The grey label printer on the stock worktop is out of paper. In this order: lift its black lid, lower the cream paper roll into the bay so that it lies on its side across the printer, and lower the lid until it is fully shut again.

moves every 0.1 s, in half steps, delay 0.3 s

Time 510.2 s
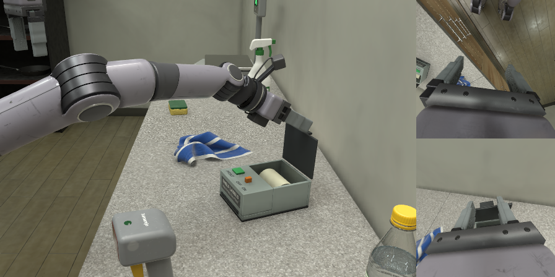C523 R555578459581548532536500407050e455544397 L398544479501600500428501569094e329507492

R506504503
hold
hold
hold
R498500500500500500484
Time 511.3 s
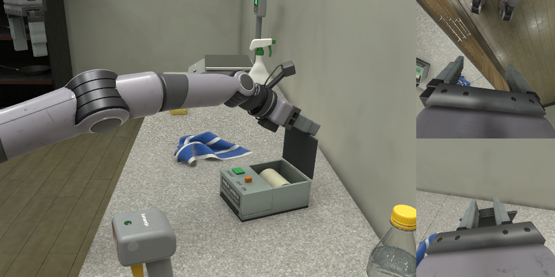C523 R559581461582548532536500407036e456548400 L398544479501600500428501569094e329507492

R471504489494500517500
R463508486492500519500
R460512483491500521500
R460514483491498523500
R462518483491500521500
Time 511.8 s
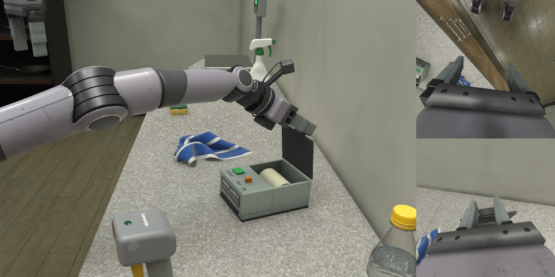C523 R554581459577556530536500407036e456544397 L398544479501600500428501569094e329507492

R463520486492500519500
R465524486494500519500
R467528486494500517500
R469532486494500515500
R471534489494500513500
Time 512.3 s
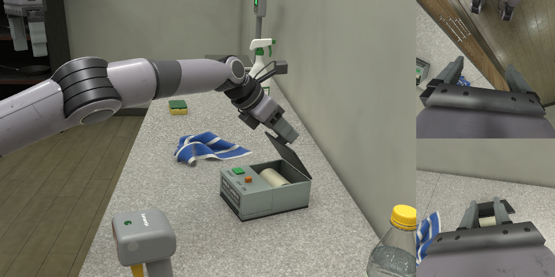C523 R544585455565572525536500407036e455541392 L398544479501600500428501569094e329507492

R475536489494500513500
R479536491497500512500
R483536492497498510500
R487532494497500508500e505514495
R493522495
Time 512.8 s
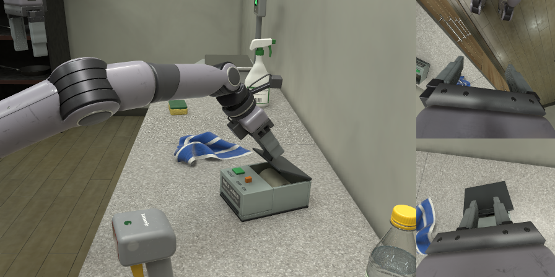C523 R537595452555581521536500407036e455542390 L398544479501600500428501569094e329507492

R494516497
R498514498500500502500
R498518498
R500522498
R500524498
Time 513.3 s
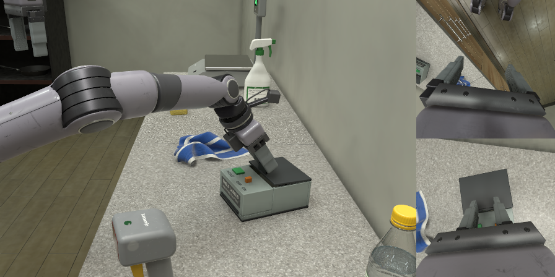C523 R534601451552583520536500407036e456544389 L398544479501600500428501569094e329507492

R500522500
R500522500
R502522500
hold
hold
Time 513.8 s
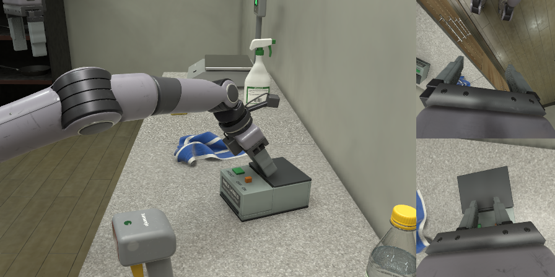C523 R534603451551583520536500407036e456545389 L397544479501600500428501569094e329507492

hold
R502510500500500502510
R502500500500500502509
hold
hold
hold
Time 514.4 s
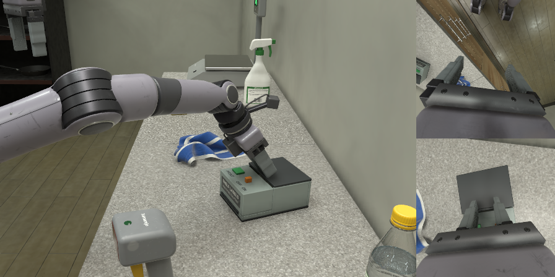C523 R534604451551584520536500407036e456545389 L398544479501600500428501569094e329507492

R500498500500500500504
R500492500
R496482500500500500515
R490462497
R483442494500500500516
R473422489
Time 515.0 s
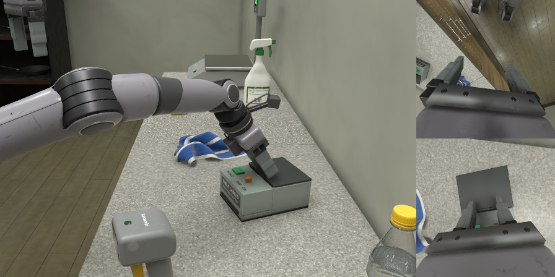C523 R534603451551584520536500407053e456544389 L398544479501600500428501569094e329507492

R465408486500500500513
R463406486e479464469
R465412486500500500505e481470474
R475438489
R483460494
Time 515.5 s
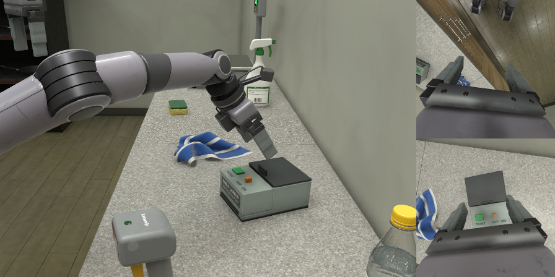C523 R528583448551584520536500407089e451534382 L398544479501600500428501569094e329507492

R492480497
R498494500
hold
hold
hold
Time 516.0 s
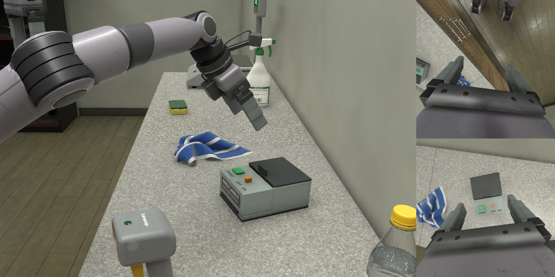C523 R523571446551584520536500407094e448531380 L398544479501600500428501569094e329507492

hold
hold
hold
hold
hold
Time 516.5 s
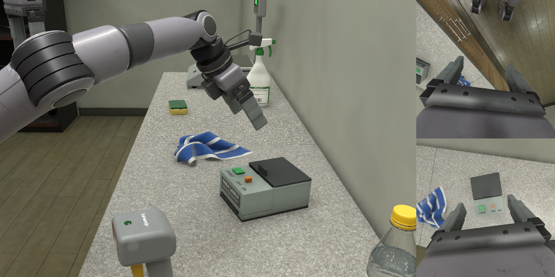C523 R523571446551584520536500407094e449531380 L398544479501600500428501569094e329507492

hold
hold
hold
hold
hold
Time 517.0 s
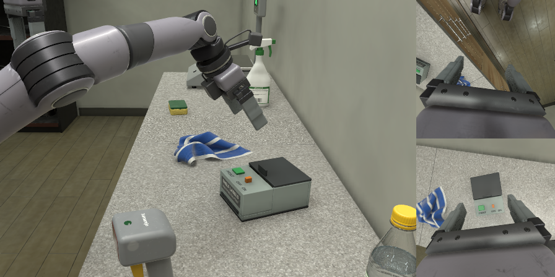C523 R523571446551584520536500407094e449531380 L398544479501600500428501569094e329507492

done
